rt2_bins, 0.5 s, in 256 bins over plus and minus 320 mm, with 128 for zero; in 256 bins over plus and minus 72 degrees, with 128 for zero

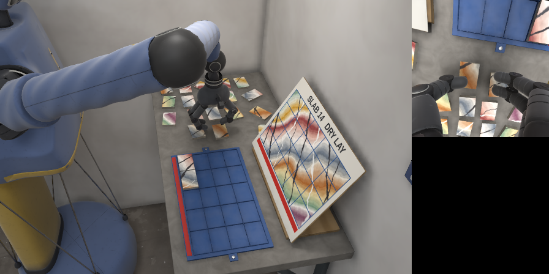R 659 -46 893, -1 0 -100, -99 -17 1, 48, tips 0 -36 159, 15 34 160, -15 34 160. Base. Camera 539 -1137 1810, 6 74 -66, 100 -10 -1

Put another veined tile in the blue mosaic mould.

0 156 165 128 128 128 134 173 128 128 128 128 128 128 128 128 128 128 128 128
